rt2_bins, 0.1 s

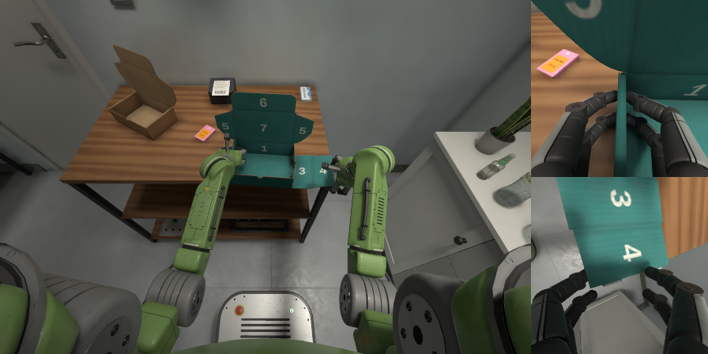R 533 -254 834, 44 3 -90, 88 -19 43, 72, tips 19 -44 146, 18 43 147, -18 43 147, -18 -43 147. L 640 122 836, 78 -4 -63, -7 -100 -2, 4, tips 18 13 145, 18 -7 146, -18 -7 146, -18 13 145. Base. Head 0 56. Camera 101 0 1477, 56 0 -83, 0 -100 0

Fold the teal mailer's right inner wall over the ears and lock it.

0 129 130 136 143 127 131 114 128 128 128 128 128 128 128 128 128 128 128 128 128 128 128 128 128 128 255 128 128 128 128 128 128 128 128 128 128 128 128 128 128 128 128 128
